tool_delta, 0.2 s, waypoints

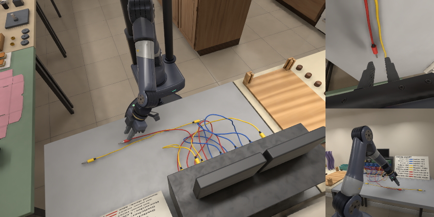R -211 819 438, -50 82 -28, 47 -1 -88, 26. Base. Camera 886, -5 82 58, 100 6 0

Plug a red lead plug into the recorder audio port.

R502493511505500507500 B500500500
